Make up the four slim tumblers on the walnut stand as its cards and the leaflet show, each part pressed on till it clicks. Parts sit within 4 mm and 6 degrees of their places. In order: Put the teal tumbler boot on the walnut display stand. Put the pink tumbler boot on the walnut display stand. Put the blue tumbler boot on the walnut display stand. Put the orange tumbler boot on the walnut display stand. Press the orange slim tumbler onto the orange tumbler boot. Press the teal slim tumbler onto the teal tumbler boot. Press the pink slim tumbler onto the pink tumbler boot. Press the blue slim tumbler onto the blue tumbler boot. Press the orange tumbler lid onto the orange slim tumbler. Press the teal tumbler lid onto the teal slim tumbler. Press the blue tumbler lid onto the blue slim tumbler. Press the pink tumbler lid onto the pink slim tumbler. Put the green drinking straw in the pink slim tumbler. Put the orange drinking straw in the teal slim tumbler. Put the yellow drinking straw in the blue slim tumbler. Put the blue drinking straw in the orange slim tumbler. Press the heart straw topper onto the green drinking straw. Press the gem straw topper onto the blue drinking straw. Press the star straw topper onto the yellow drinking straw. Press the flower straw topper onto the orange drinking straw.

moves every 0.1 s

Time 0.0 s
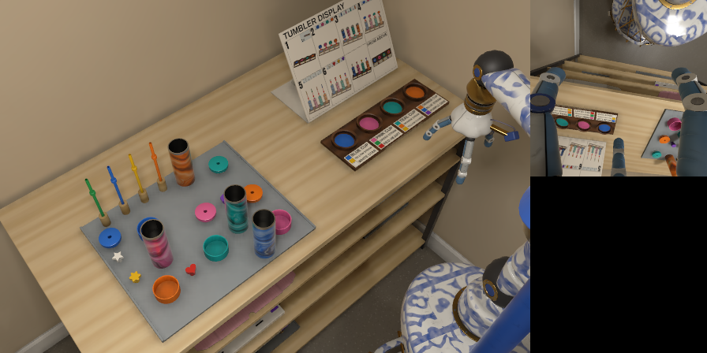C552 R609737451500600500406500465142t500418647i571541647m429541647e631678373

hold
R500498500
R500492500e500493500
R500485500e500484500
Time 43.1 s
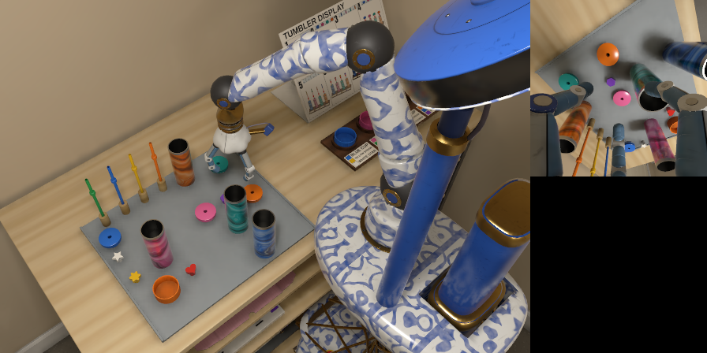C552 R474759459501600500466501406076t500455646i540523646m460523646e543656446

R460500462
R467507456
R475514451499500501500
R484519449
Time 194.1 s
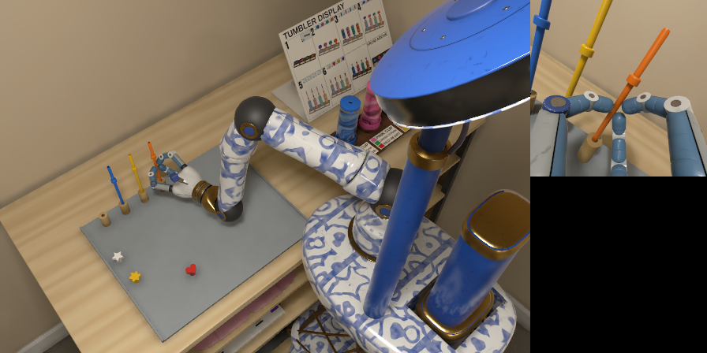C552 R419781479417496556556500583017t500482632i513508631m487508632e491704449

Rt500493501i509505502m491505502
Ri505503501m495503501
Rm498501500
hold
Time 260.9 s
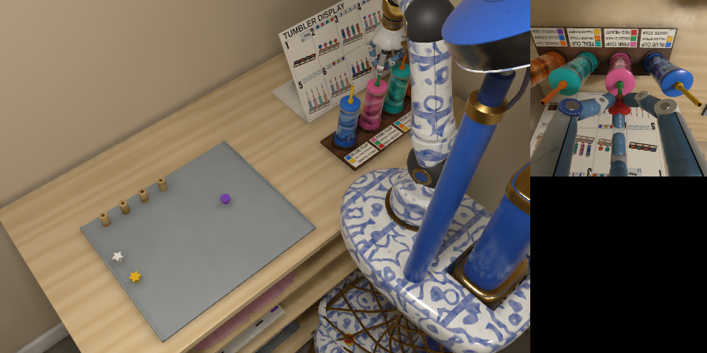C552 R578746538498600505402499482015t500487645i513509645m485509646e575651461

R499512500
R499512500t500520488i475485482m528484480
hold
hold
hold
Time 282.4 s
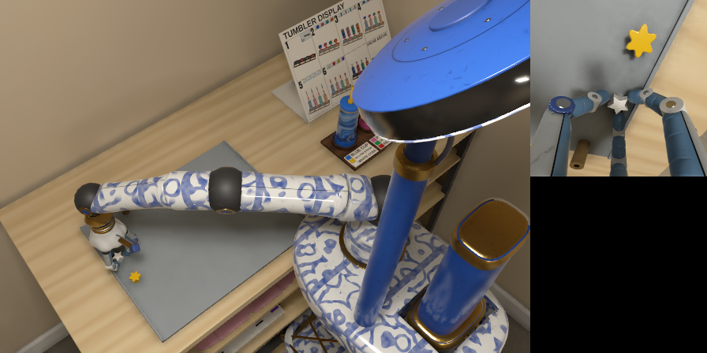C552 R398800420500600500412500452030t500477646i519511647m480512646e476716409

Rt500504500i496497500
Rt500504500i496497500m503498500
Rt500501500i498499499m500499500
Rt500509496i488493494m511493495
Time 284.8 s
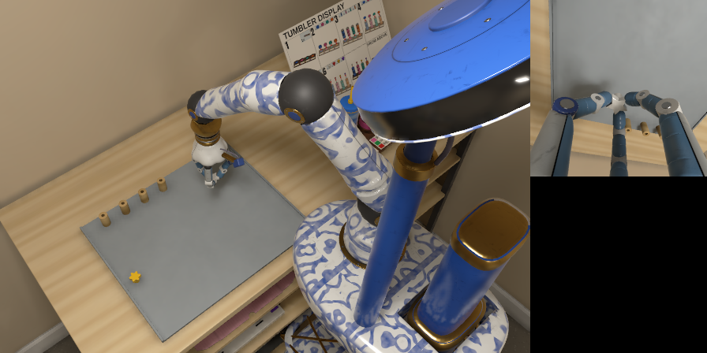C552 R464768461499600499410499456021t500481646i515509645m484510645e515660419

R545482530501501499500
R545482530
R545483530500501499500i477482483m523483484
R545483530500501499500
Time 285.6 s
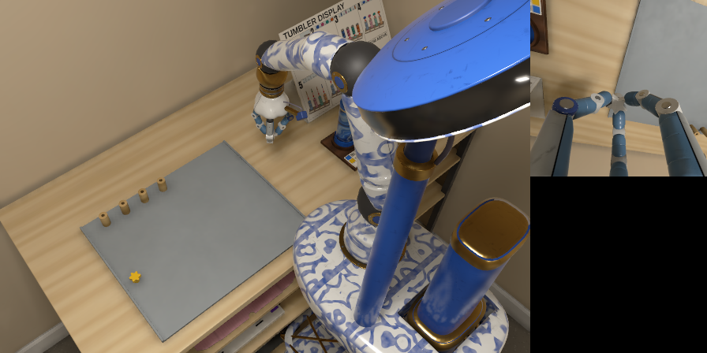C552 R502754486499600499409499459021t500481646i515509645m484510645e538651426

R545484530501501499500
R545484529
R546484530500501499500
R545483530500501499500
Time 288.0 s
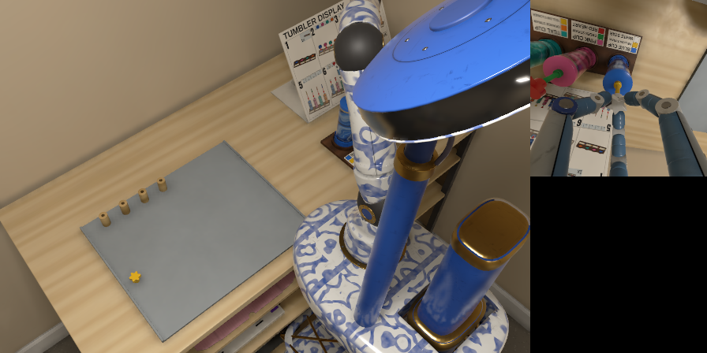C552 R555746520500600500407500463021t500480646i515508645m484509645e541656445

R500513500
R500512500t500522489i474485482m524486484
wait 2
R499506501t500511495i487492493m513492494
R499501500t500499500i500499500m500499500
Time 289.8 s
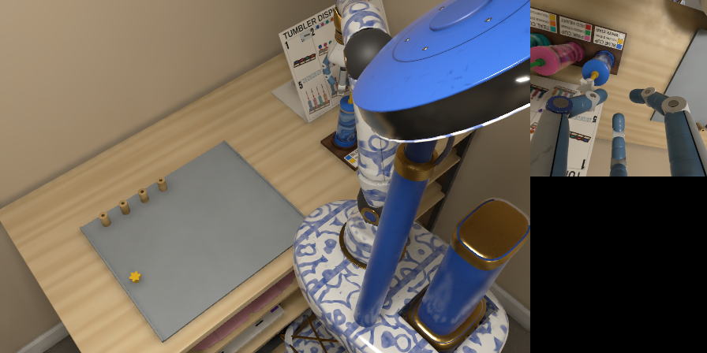C552 R544739511500600500408500460035t500474647i522513646m478513646e544651433

R458511466500497500500
R458512466499496501500
R458512466499496501500
R458512466499497500500
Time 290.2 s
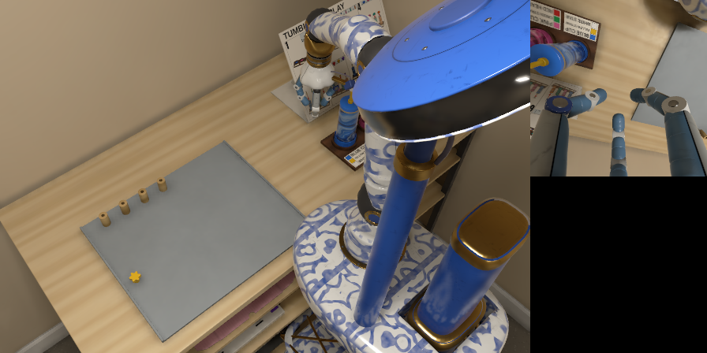C552 R526744496500600500411500455037t500474646i523513647m477513646e549649425

R458512466499497500500
R457513466499496501500
R457513466500496501500
R458512466500497501500
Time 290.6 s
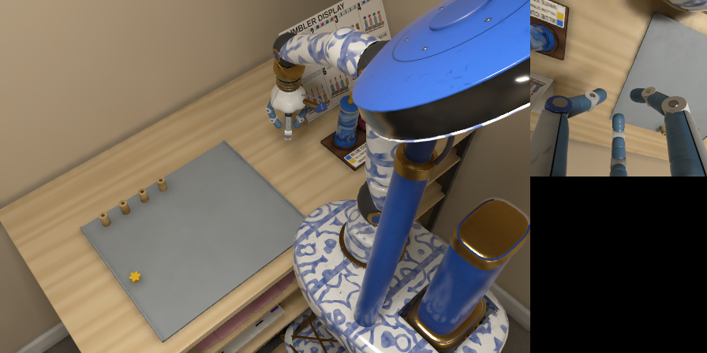C552 R508750482500600501413501450037t500473646i523513647m477513646e548648422

R458513466499497501500
R458513467499496501500
R458514467499496500500
R458514467499496501500e475505493
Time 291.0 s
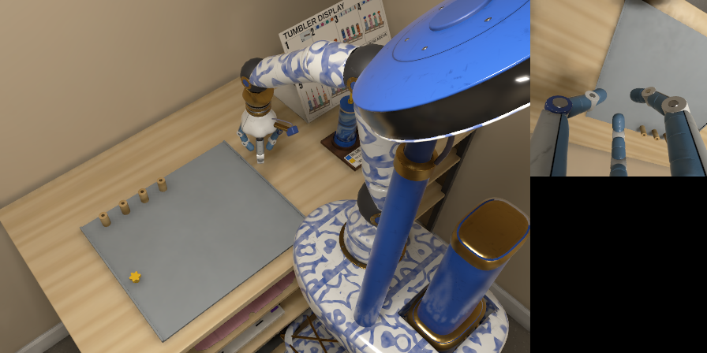C552 R490755467501600500416501446037t500473646i523513647m477513646e541649421

R458515466500497501500
R457515466500497501500
R458515467499496501500
R459515467499496501500
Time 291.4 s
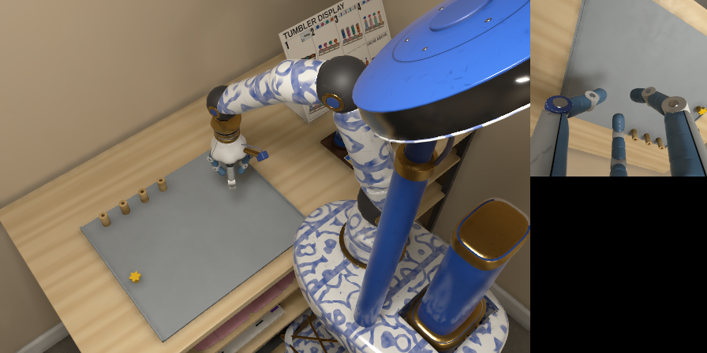C552 R472762453501600500419501442037t500473646i523513647m477513646e529653418

R459515467500497501500
R458516467500497501500
R458516467499496501500
R458516467499496501500
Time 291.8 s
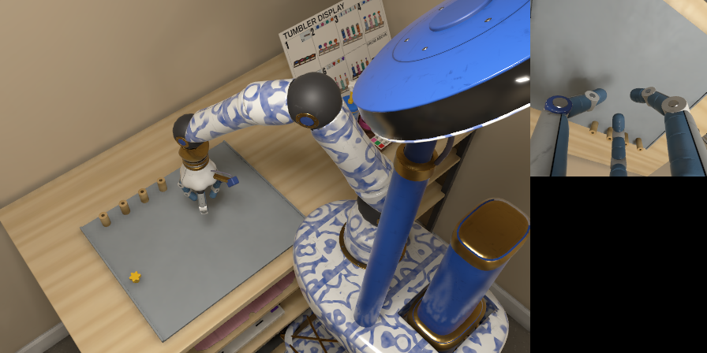C552 R455769439501600500422501438037t500473646i523513647m477513646e516659414

R459516468500496501500e470521485
R459516468500497501500
R458516467500497501500
R458517468500496501500
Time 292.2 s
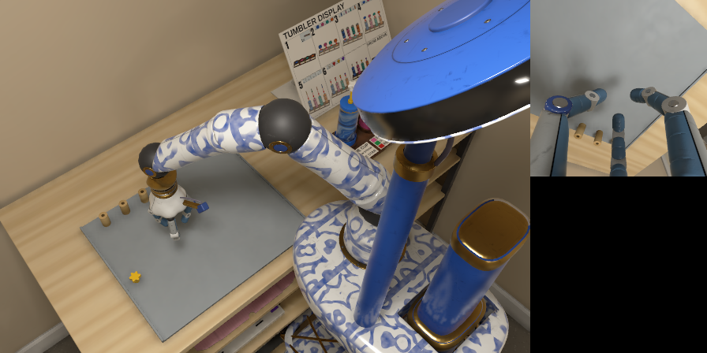C552 R437775425501600500425501434037t500473646i523513647m477513646e503669408

R458518467499496501500
R459518468499497501500
R461520470500497501500
R465523473500497501500
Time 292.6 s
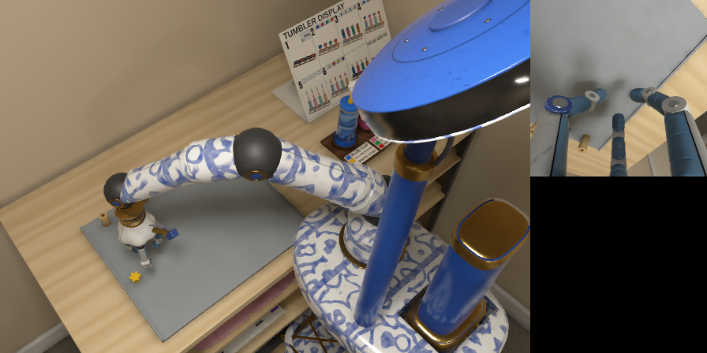C552 R420783411501600500428501430037t500473646i523513647m477513646e491683403

R473524480499497502500
R483523489
R492514496
R497505499500500501500
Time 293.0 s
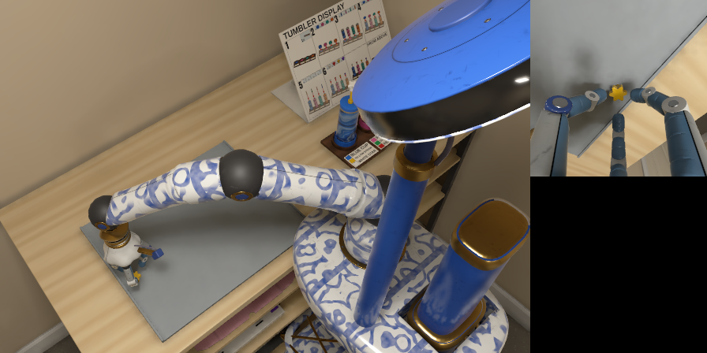C552 R412792404500600500430500428037t500473646i523513647m477513646e485693401

hold
hold
hold
R500509501500496500500e498505497
R501517502500493500500
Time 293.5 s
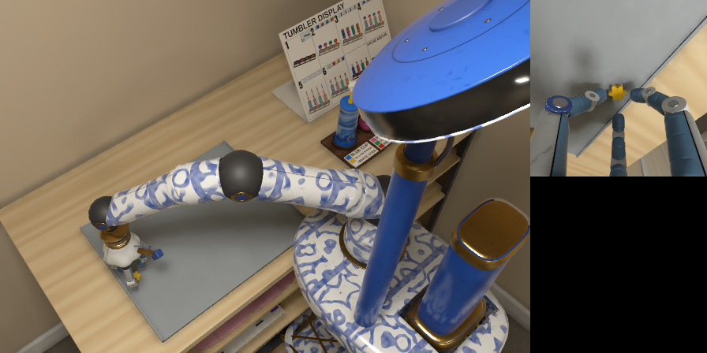C552 R412794405500600500432500427037t500473646i523513647m477513646e484694401

R500520502500495500500
R500517502500498500500
R501510500
hold
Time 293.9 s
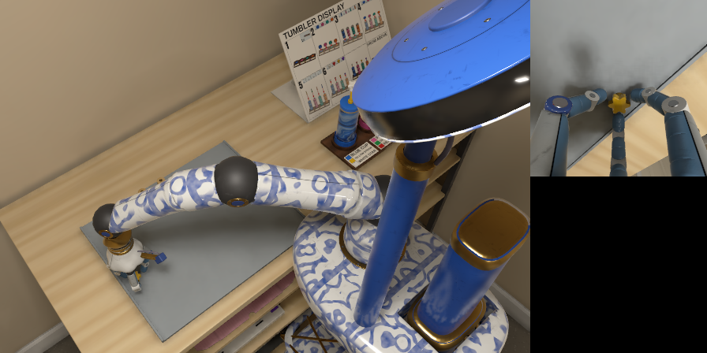C552 R412801405500600500435500424037t500473646i523513647m477513646e483698401

R500500500
hold
Rt500502500i497498500m502499500
Rt500504500i495497500m504498500
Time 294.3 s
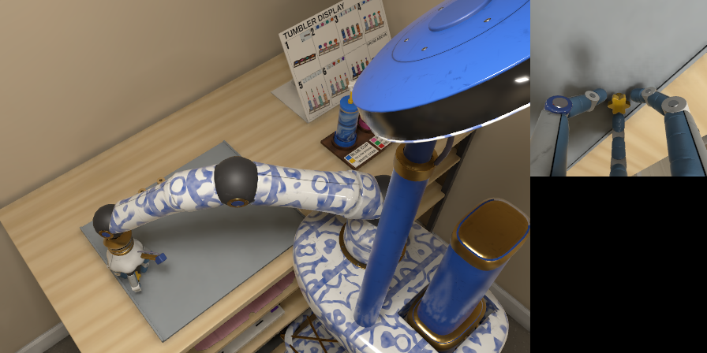C552 R412801405500600500435500424036t500474646i522513647m478513646e483698401

Rt500504500m504498500
Rt500504500i495497500m504498500
Rt500504500i495497500m504498500
Rt500504500i495497500m504498500
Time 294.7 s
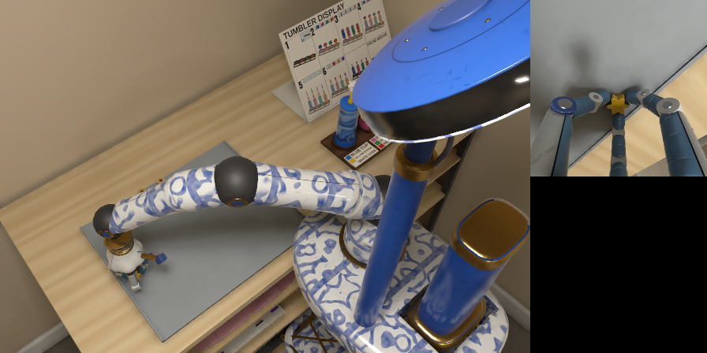C552 R412801405500600500435500424025t500479647i517510647m482510647e483698401

Rt500500501i498499499m501500500
Rt500508496i488493493m511493494
Rt500517491i478487485m522487486
Rt500523487i471484479m529484480
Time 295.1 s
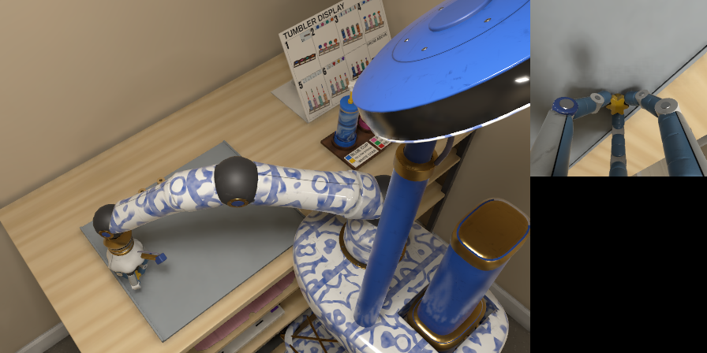C552 R412801405500600500435500424022t500481646i515508646m483509646e483698401

R500498500i472484480
R501489500i473484481
R501478501
R504467504500501500500
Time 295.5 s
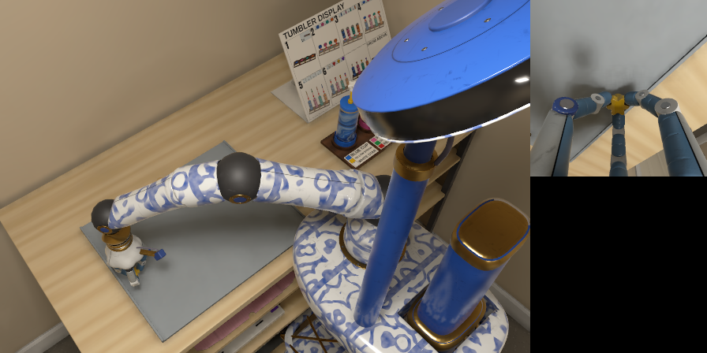C552 R412795405500600500435500424021t500481646i515509646m483509646e484695401

R509460507500502500500
R516455512500503500500
R522454518500504499500
R528457523500505499500t500518490i472486481
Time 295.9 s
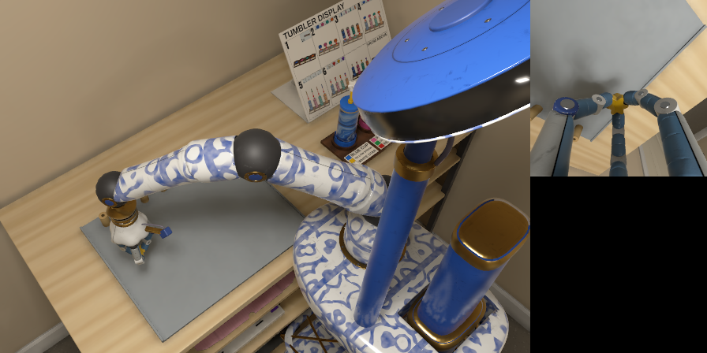C552 R420776411499600500432499427019t500483644i515507646m484509646e492681404

R531461526500505499500e529465506
R534464528500504499500
R536468530500504499500
R539472532501505499500
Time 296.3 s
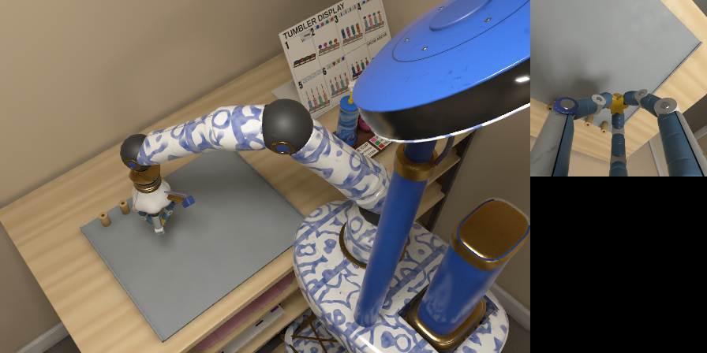C552 R434762423499600500427499432019t500483644i515507646m484509646e505667407

R540474532501505499500
R540477532500504499500i472487480m528486481
R540479534500504499500
R541481535500504499500
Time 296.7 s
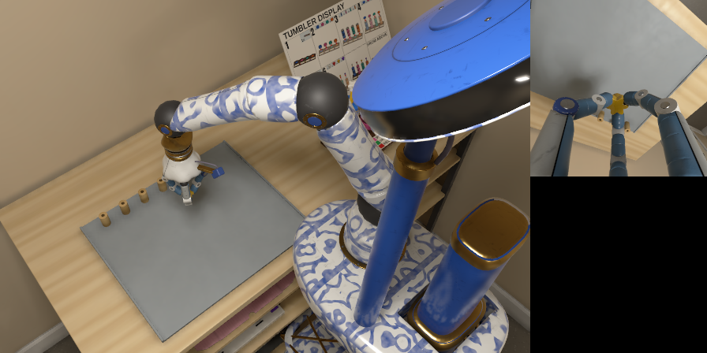C552 R451752437499600500423499436019t500483644i515507645m484509646e520656413

R542483534500504498500
R542485534500505498500
R542486535501505499500t500518491i472487481
R543487535501505499500
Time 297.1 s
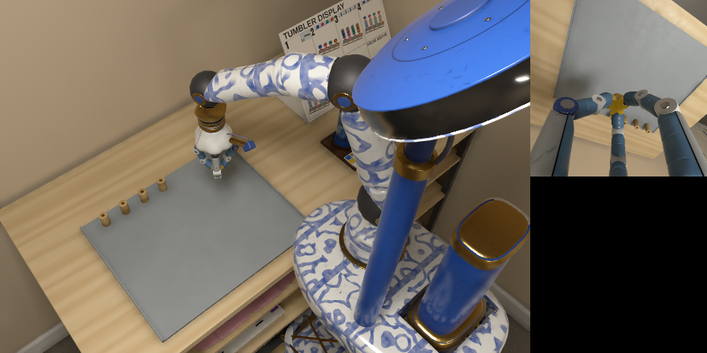C552 R469746451499600500419499442019t500483645i514508645m483508646e534651417

R543488535500504499500
R542490535500504499500
R543491536500504499500
R544492536500505499500t500518490i472488481m529487480
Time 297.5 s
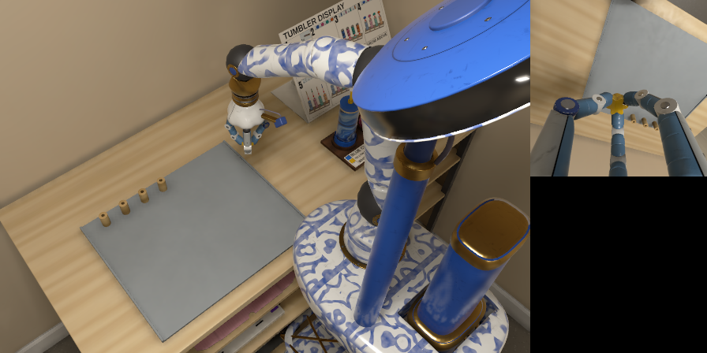C552 R487742466499600499415499447019t500483645i514508645m483508646e546648419

R544492536501505499500
R543493535501504499500
R543493535500504499500
R543494536500505499500t500515492i474489484m527489484
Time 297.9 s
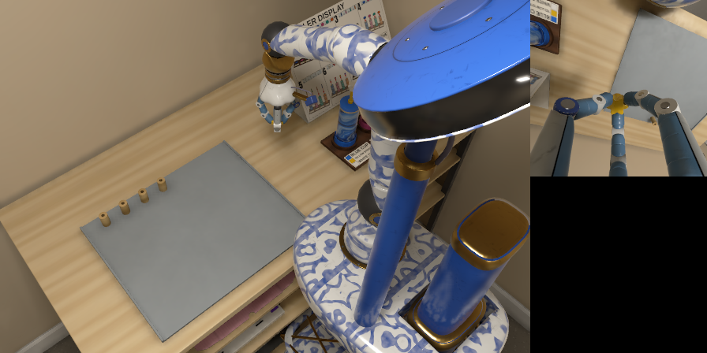C552 R505739481499600499412499453019t500484645i514508645m483509646e552648421

R544494536501505499500t500516491i473489482m528488482
R544495536501504499500t500517491i471488481m530487480
R543495536501504499500
R543495536500505499500
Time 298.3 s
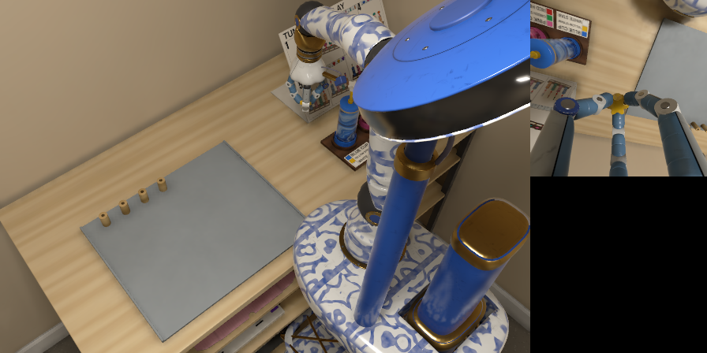C552 R522737494499600499410499457019t500484644i515508646m484509646e552648423

R543495536501505499500e483505514
R544496536501504499500
R543496535501504499500
R543496536501504499500
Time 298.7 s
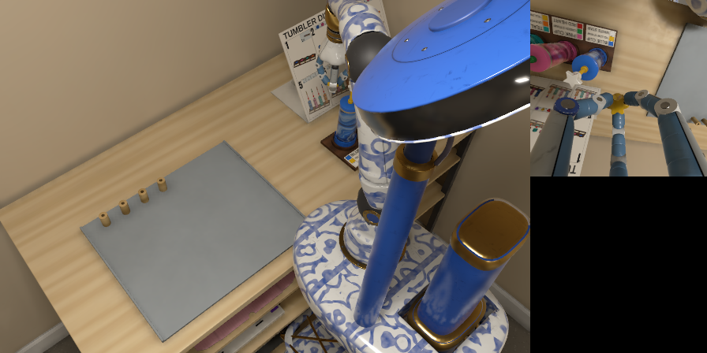C552 R542735511500600499407500464019t500484644i515508646m484509646e544651431

R543496536501504500500
R543496535501505500500
R543497535501505499500
R543497535501504499500
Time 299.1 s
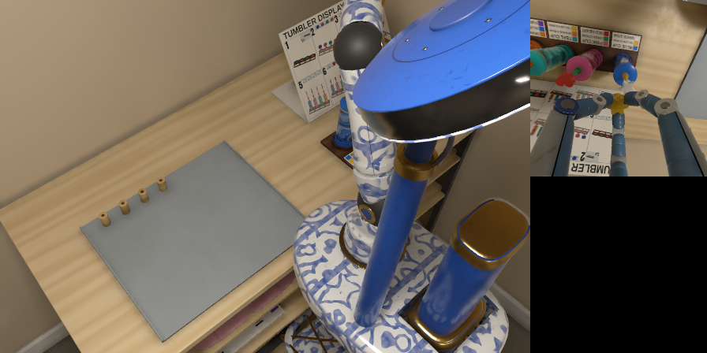C552 R561733526500600499404500471019t500484644i515508646m484509646e541656446

R543496536501504500500e504521543
R543496536501504500500
R543497535501504499500
R544497535501505499500t500516492i470488480m530488480
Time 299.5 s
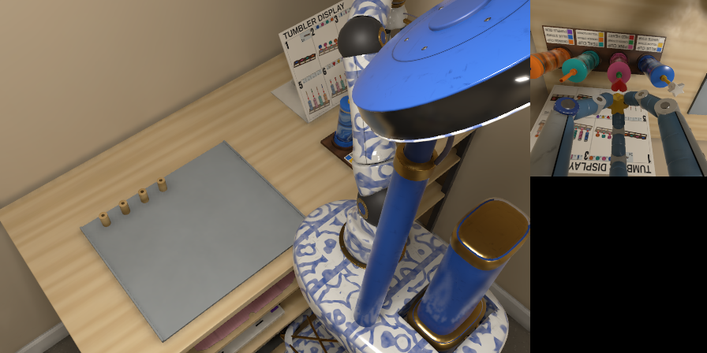C552 R579731541500600499403500476019t500484644i515508646m484509646e545666465

R543498535501505500500
R540502533501504500500
R536505529501503500500
R525511521501503500500
